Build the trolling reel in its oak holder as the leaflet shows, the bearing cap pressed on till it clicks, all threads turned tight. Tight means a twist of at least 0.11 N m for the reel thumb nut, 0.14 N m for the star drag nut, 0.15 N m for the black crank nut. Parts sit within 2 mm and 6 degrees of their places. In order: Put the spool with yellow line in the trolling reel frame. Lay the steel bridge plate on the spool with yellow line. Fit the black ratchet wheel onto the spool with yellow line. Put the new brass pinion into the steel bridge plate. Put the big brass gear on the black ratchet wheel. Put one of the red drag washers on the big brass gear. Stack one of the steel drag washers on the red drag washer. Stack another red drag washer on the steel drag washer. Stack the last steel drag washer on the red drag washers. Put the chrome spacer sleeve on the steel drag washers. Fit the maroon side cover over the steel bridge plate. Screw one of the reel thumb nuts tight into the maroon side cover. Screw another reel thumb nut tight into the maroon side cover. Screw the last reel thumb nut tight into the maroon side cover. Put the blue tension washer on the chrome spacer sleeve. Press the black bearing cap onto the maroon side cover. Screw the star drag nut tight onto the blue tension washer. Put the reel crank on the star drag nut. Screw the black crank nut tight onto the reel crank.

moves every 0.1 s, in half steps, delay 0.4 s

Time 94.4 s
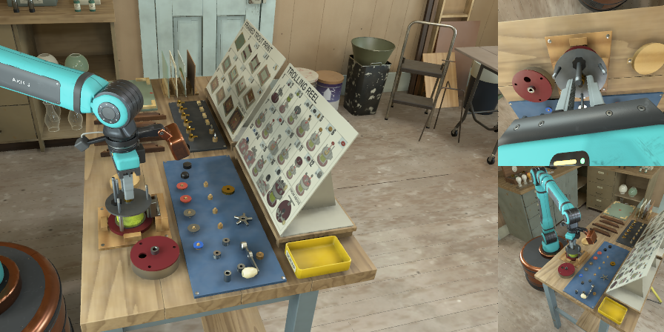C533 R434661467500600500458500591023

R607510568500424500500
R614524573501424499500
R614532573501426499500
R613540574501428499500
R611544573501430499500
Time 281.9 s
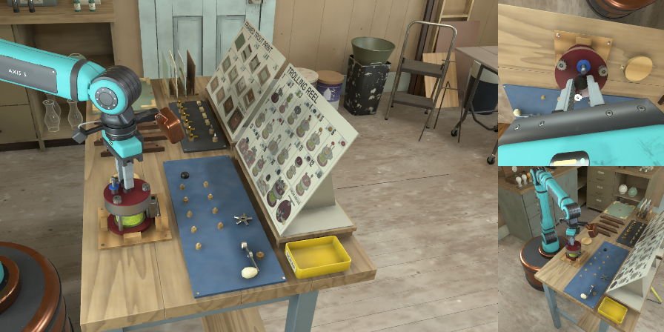C533 R434655467500600500441500580024

hold
hold
R497500500
R497504500
R497508500
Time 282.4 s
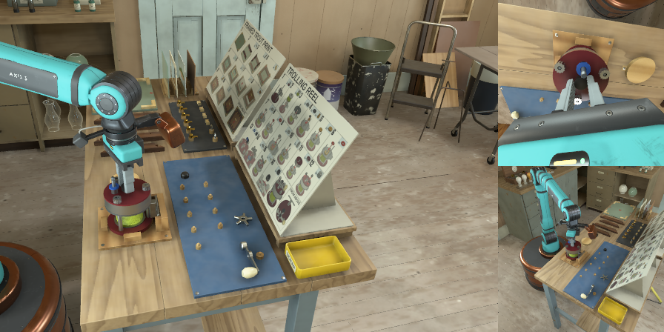C533 R434657467500600500441500580024

R497508500
R497508500
R497510500
R497508500
hold
R497502500
R497498500
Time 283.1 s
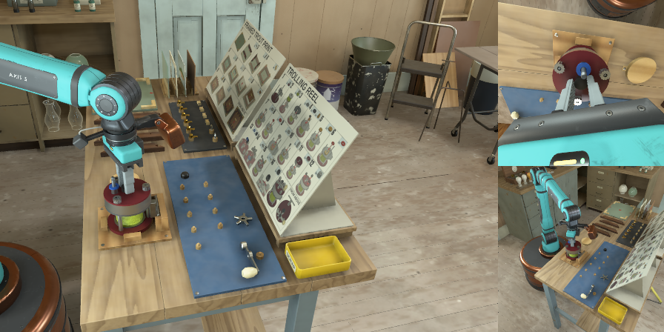C533 R434658467500600500441500580024

R497494500
R497492500
hold
hold
R497492500500500500510
R497492500500500500509
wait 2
R497496500500498500500
R499482501500496500500
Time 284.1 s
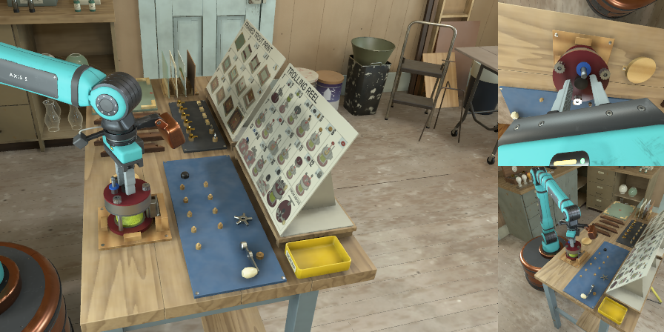C533 R434657467500600500441500580034

R503468500500490500500
R520462503500474500500
R542466503500456500525
R576480506500438500500
R603492508500428500500
R622506512500424500500
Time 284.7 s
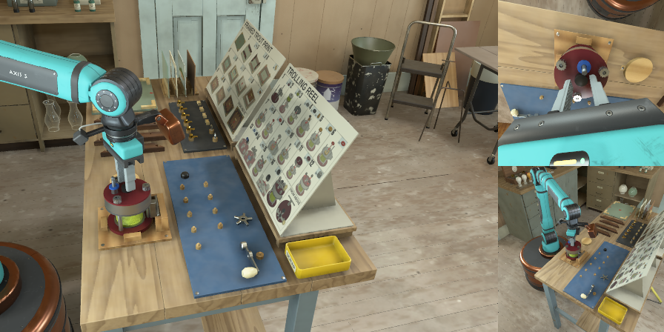C533 R435654467500600500438500578033

R627516512500424500500
R627524512501426499500
R627532509501428499500
R626538510501430499500
R624544512500432500500
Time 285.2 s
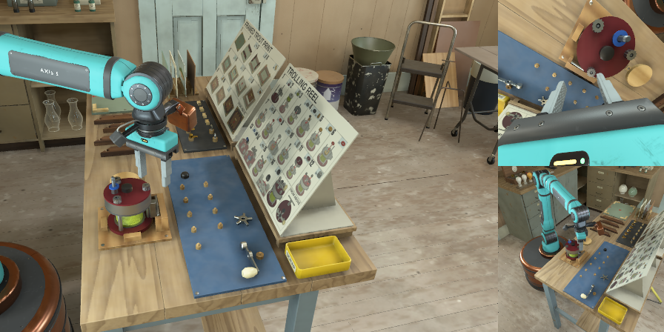C533 R453652469500600500409500542058

R622548512499434499500
R619554509499436499500
R610560509500442497500
R598562508500446500500
R572556507500458500500
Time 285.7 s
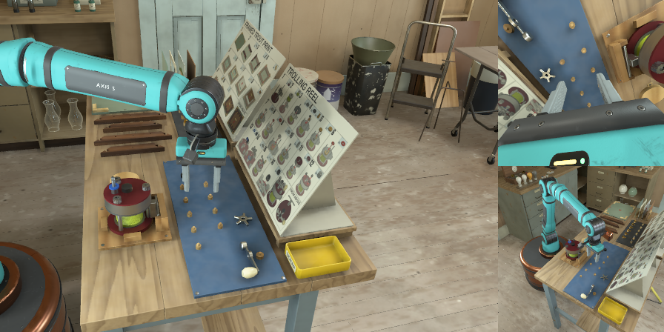C533 R480660471499600500400499491058

R549544504500470500500
R524526502
R508510500500494497500
hold
hold
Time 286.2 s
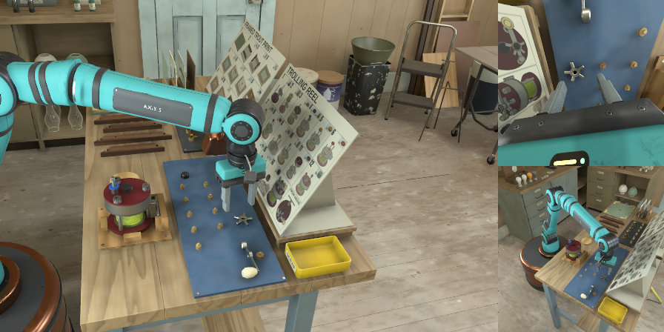C533 R500671473499600500411499455058

R497496500500500500500
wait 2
R499508501
R497520503500498500500
R497530503
R497530500500496500500
